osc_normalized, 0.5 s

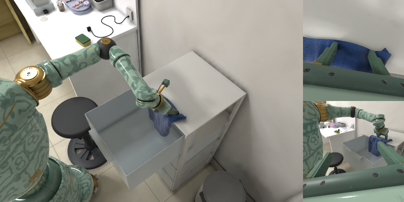R 449 -52 1057, -34 94 -8, 91 35 22, 110. L 548 496 899, 31 54 -78, 87 -50 -1, 75. Camera 716 -85 1738, -24 55 -80, 91 41 0

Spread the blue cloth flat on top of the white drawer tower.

[0.000, 0.000, 0.000, 0.000, 0.000, 0.000, -1.00, 0.042, 0.074, -0.001, 0.009, -0.010, -0.008, -0.35]
